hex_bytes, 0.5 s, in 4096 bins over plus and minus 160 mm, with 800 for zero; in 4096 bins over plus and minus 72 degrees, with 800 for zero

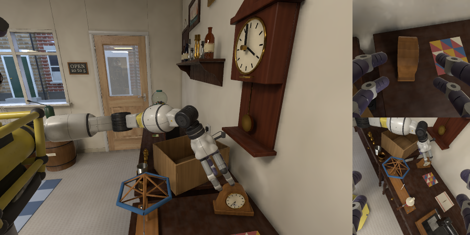R -314 4 218, 47 61 64, 88 -31 -35, 202, tips 29 -117 235, 29 116 235, -29 116 235, -29 -116 235. L 217 495 669, 51 85 -12, -8 -9 -99, 100, tips 30 63 235, 29 -63 235, -29 -63 235, -29 63 235. Camera 1479, 0 29 96, 100 1 0

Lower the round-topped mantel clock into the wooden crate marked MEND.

8008018008008008000008008008008008008008008008008008008008067E78C58067FB7F883A8007E98008008217FE8008217FE8007DF7FE
